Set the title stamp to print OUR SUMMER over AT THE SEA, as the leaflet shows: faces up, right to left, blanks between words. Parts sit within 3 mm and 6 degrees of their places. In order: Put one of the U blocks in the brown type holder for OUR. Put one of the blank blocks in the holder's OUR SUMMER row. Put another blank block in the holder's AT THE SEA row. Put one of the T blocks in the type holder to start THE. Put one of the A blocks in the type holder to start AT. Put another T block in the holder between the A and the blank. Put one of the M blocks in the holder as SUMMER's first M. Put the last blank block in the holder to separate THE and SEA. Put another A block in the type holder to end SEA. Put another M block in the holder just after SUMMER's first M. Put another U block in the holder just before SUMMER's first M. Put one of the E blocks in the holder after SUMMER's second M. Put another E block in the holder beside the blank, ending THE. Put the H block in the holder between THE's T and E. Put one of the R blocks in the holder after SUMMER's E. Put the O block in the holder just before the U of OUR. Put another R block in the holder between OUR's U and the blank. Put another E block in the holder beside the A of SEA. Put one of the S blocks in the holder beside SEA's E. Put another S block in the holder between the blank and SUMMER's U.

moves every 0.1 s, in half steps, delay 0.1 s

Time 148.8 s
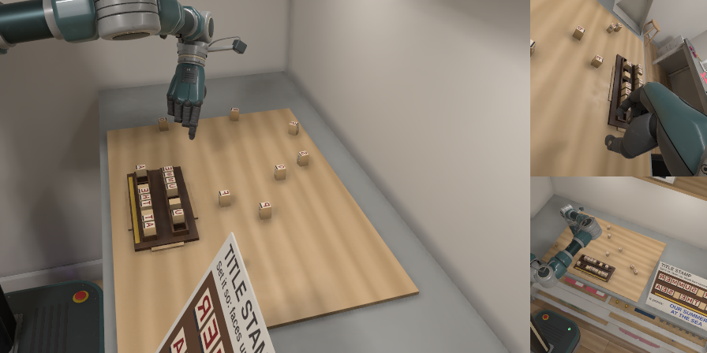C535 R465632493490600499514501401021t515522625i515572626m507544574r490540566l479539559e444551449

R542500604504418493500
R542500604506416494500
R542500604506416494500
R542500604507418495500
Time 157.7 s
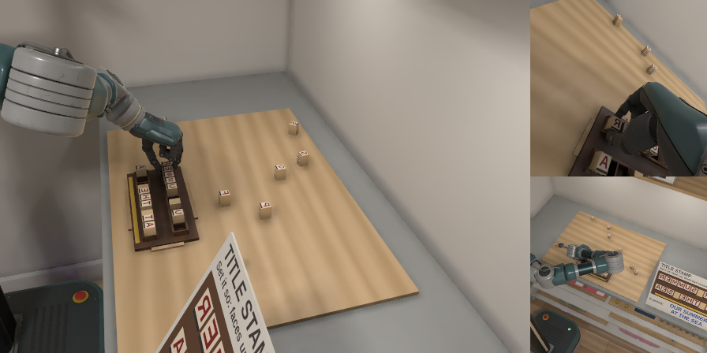C535 R449645470500600500596500526012t515528624i515564626m507545563r490543556l478541551e432563389

Rt500497500
Ri500502500m500499505r500499502l501498502
Ri500502500m500498507r500498506l500498505
Ri500501500m499498507r500499504l501498505
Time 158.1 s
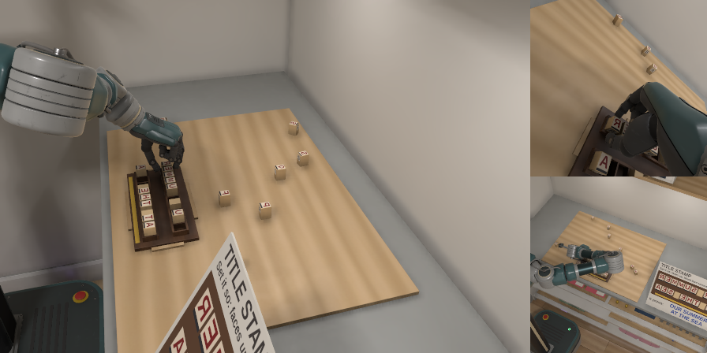C535 R449646470500600500596500526016t515525624i515567626m507544565r490542557l479540552e432563389

R497488501t500497500i500504500m499500505r500497504l500499503
R497472501m499501505r500498504l500500502
R497462505498498499500t500497500m500500502l500500502
R497462514m500500502
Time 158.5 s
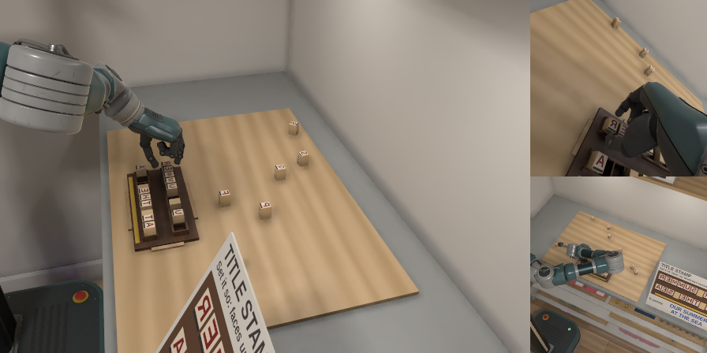C535 R448641471501600500596500527020t515522624i515572626m506543573r490539564l478539557e432561388

R494466533496500498500r500500502l501500502
R487472554494500499500r500501501
R482478579494498499500r500501501
R479484598492498498500r500501501l500500501e549488620
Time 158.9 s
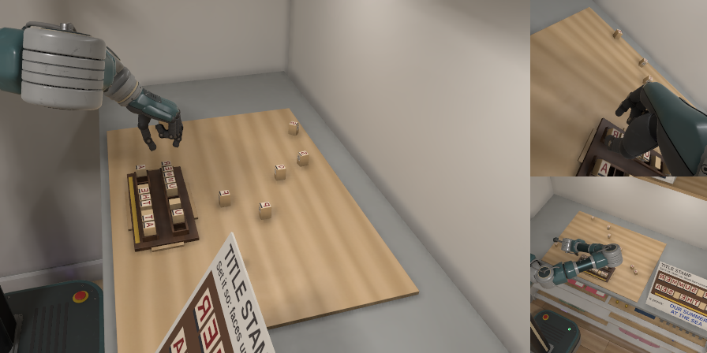C535 R446634482501600497596500528021t515522624i515572626m506543574r490540565l479539559e439557401

R475492607490498497500e544492637
R474496608490498497500m500500501e532498635
R474498607490498497500e519504630
R474500607490496497500e507504631
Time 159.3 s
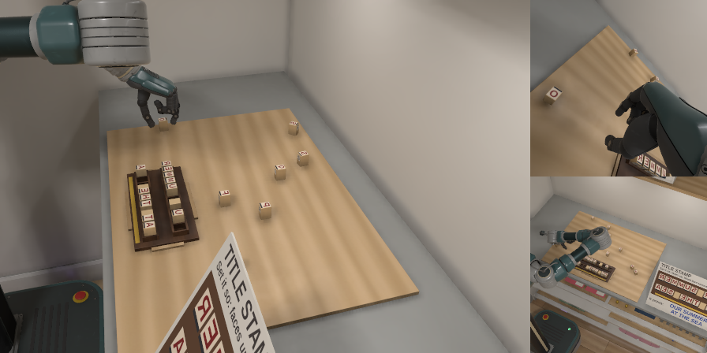C535 R442633502503599490596500529021t515522624i515572626m506543574r490540566l479539560e445556424

R477510597493496496500
R481522583495498497500
R484532559495498497500
R490534540
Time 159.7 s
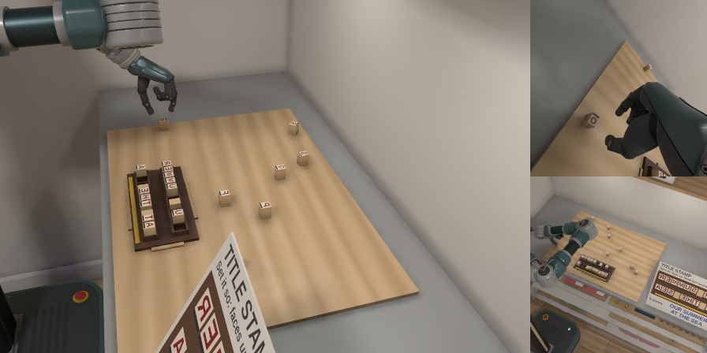C535 R438638522505599484595500531021t515522624i515572626m506543574r490540566l479539560e445560453

R494526520
R497510505500500500500
R497500501
hold
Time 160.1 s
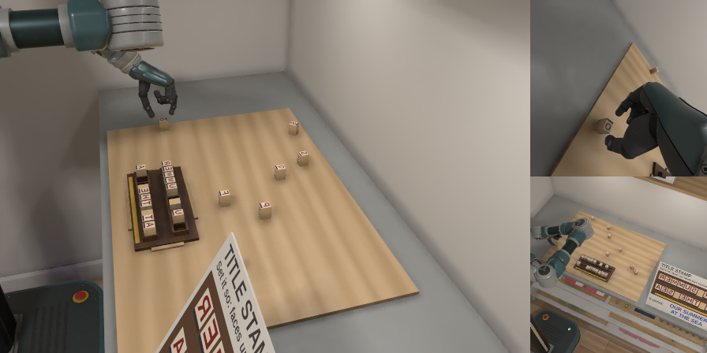C535 R437641525505598483595500531021t515522624i515572626m506543574r490540566l479539560e444562456

hold
R500506500500502500500
R500518500t500501500i499498500
R500526500503502499500t500505500i499495500
R499526502i500494500
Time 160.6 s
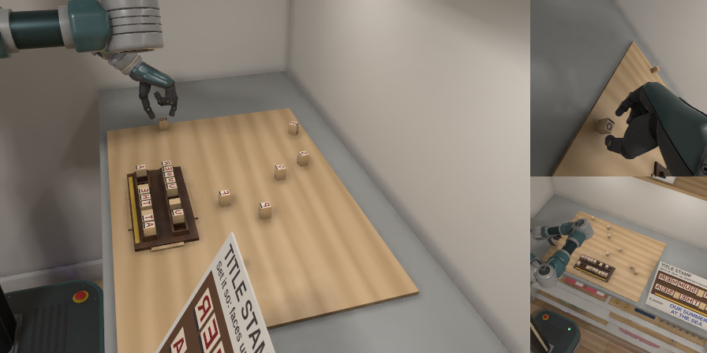C535 R438643525505598483595500530021t515522624i515572626m506543574r490540566l479539560e444564456

R497518501500502500500t500505500i500494500
R497510501t500504500i500494500
Rt500504500i500494500
Rt500504500i501493500
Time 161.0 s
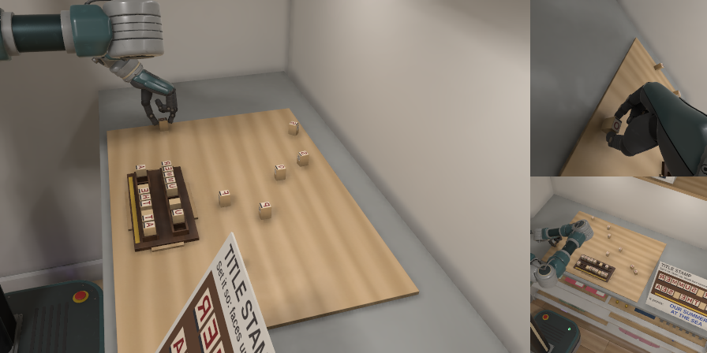C535 R438647525505599484596500529010t515528624i515564626m506543574r490540566l479539560e444566457

R497496501t500501500i500496499
R497494501t501507498i502492497m500500498r500500499l500500499
R497484501t501513496i502488495m500500497r500500497l501500497
R497472501t501516495i502487495
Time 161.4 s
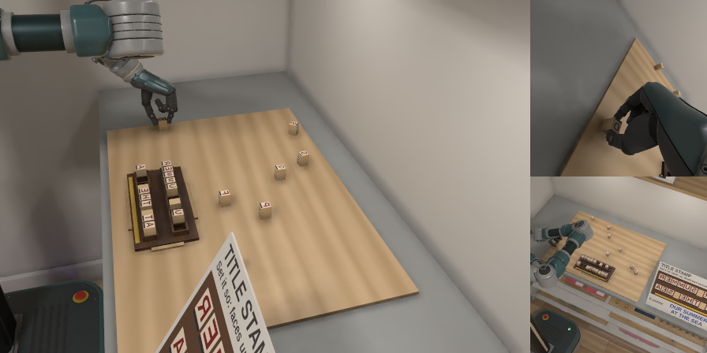C535 R438647525505599484596500529009t515528625i515561626m506543574r490540566l479539560e444566457

R500460496500504500500i502486496m500500497r500500497l501501497
R502452488498510499500m500500497r500500497l501500497
R505446473498524499500t502514496m500500497r500500497
R510444456500542500500i502485495m500500497r500500497l500500498
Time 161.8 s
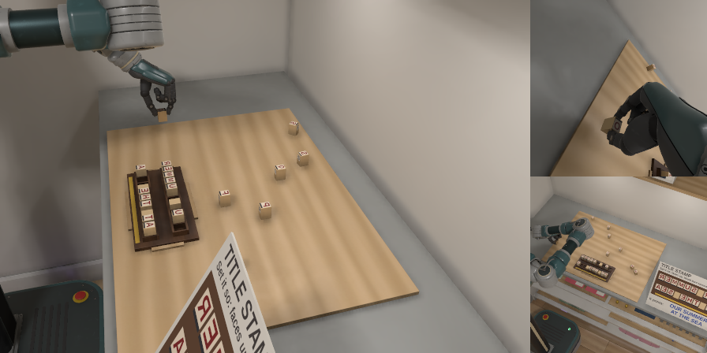C535 R438639524505599483597500526008t515530624i516562626m506543570r490540562l479540556e444561455

R518454433500560500500
R524468413500576500500m500500497r500501497l500500498
R524482404498586499500e502466462
R523494401497588501500m500500497l500501498e496436470
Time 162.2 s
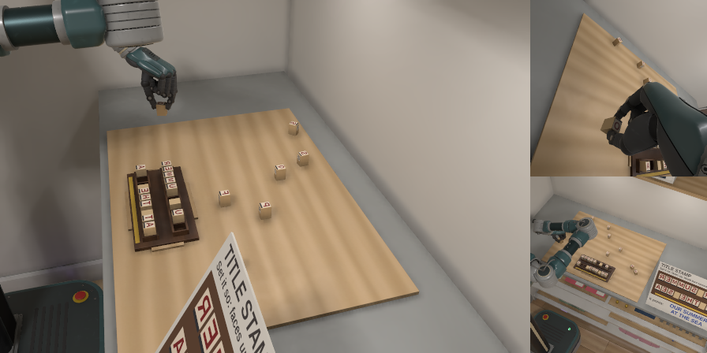C535 R442628507496599484597500476008t515530624i515561626m506544567r490541559l479539553e445555446

R523496401497588501500m500500497r499501498e491430470
R525498402498588499500e495454454
R525498402498588499500e495470445
R523500401497588501500m500501499r500502499l500501499e496482436
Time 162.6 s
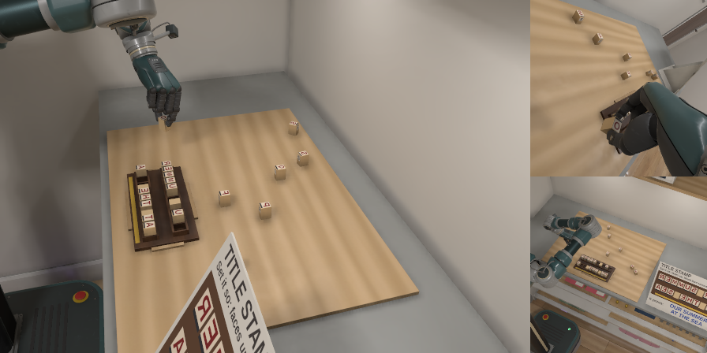C535 R447628489488599489568500427008t515530624i515561626m506544564r490542557l479540552e444546439

R522500400497588501500
R522500400497588501500
R522500400498586499500
R520500404498586499500
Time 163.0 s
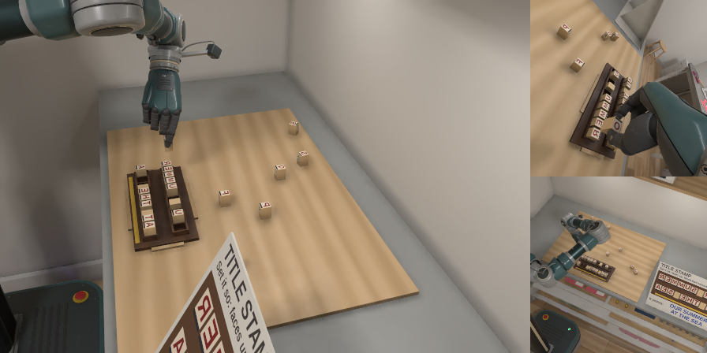C535 R452628467483598499509500400008t515530624i515561626m506545563r490543556l478541551e443545423

R518498403500586500500e476512410
R518498403500586500500e470516409
R517498405498586499500e463524408
R517500405497584501500
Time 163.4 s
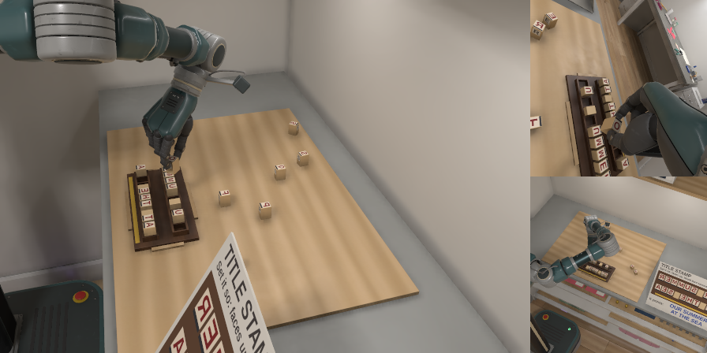C535 R456628446486598510446500416008t515530624i515561626m506545563r490543556l478541551e438547402

R516510415499576502500
R514524428500566500500
R510532448498548499500
R505536466498530499500
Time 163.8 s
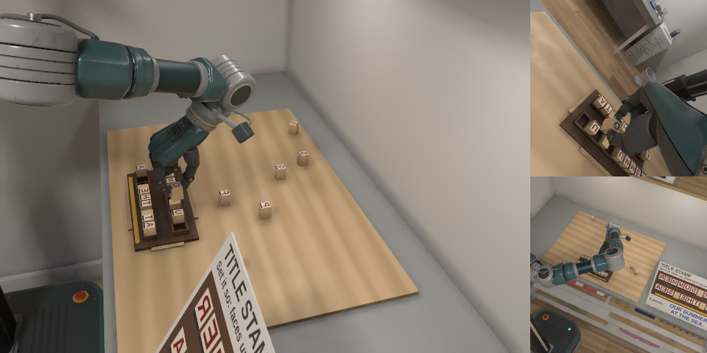C535 R461631426493598516407499464008t515530624i515561626m506545563r490543556l478541551e428554384

R501526485498516499500
R500510496
R497500501501500498500
hold
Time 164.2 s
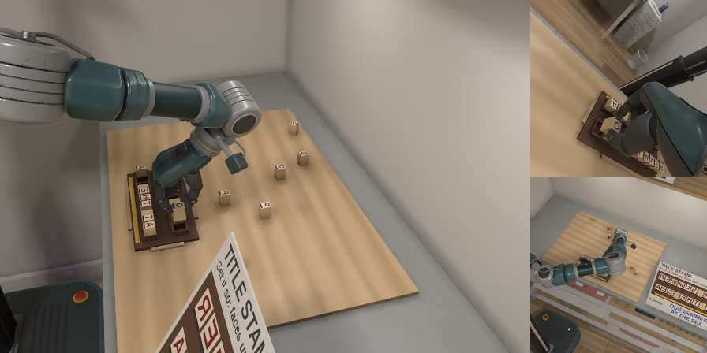C535 R462636422495599516404499474008t515530624i515561626m506545563r490543556l478541551e428556383

hold
R496498503
R494498506502500501500
R494502506
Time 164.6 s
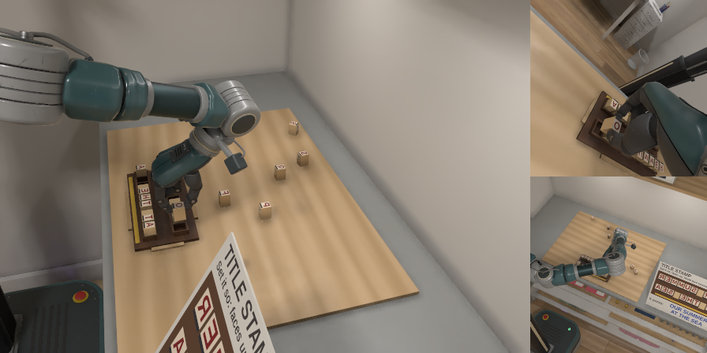C535 R462636422495599517404500473008t515530624i515561626m506545563r490543556l478541551e428556383

R495508504
R496510503
R497510501
R497510501
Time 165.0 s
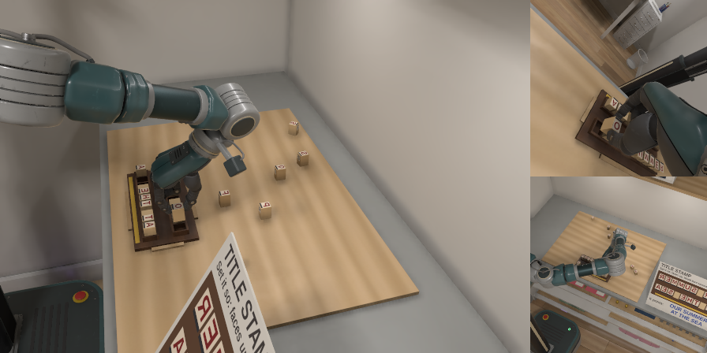C535 R461638423495598517404499474008t515530624i515561626m506545563r490543556l478541551e428557383

R497510501
R497510501
R499510502
R499510502
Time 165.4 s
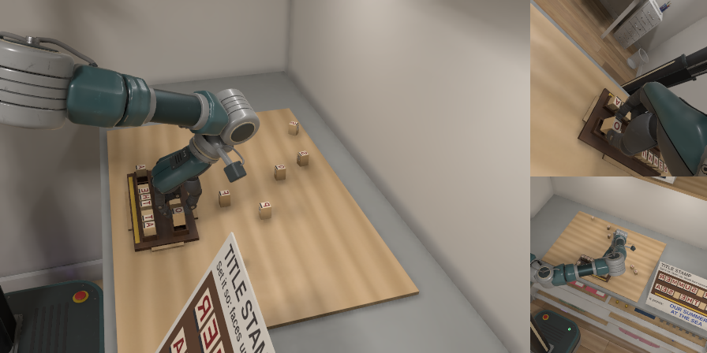C535 R461640423495598517404499474008t515530624i515561626m506545563r490543556l478541551e428558384

R497510501
R497510501
R497510501
R496510503
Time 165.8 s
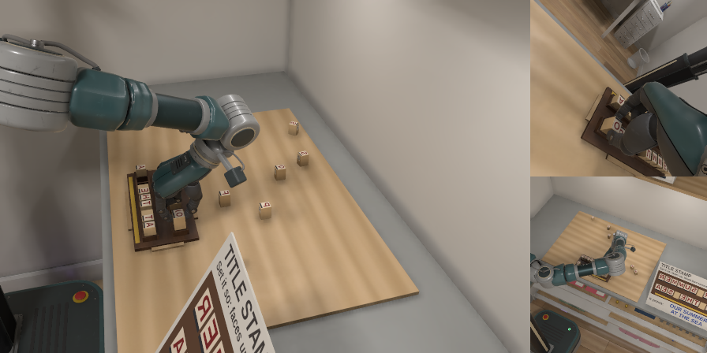C535 R461643423495598517404499474008t515530624i515561626m506545563r490543556l478541551e429559384

R496510503
R497508501e507500508
R497508501
R499504502
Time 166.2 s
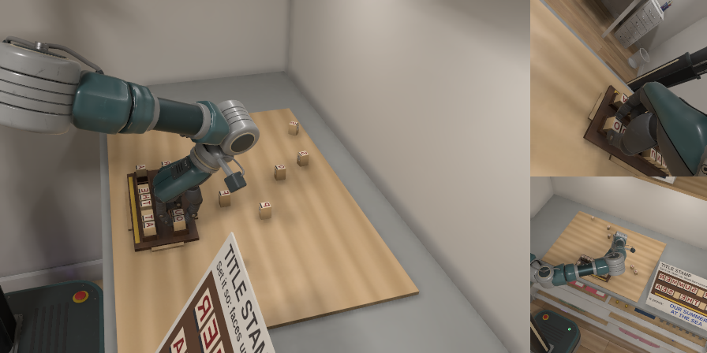C535 R461645423494598517404499473008t515530624i515561626m506545563r490543556l478541551e429559385

R497498501
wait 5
Rt501513496i502486495
Rt501506498i501493498
Rt501500500i500501500
Rt500499500
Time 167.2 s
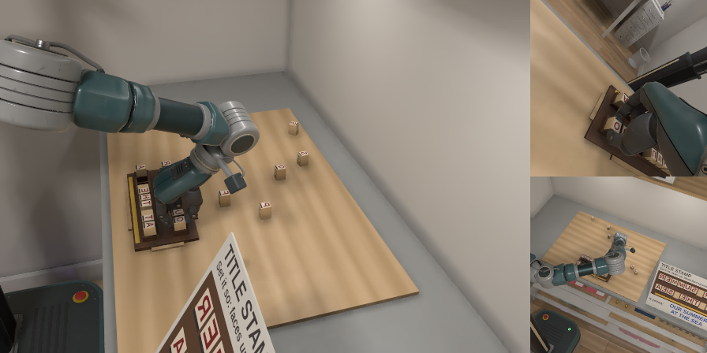C535 R461645423495598517404499474009t515529624i515561626m506545563r490543556l478541551e430559385

Rt500499500i500502500
Rt500498500i500502500
Rt500497500i500503500
Rt500496500i500503500
Rt500498500i500504500m500500502r500499502l500499501
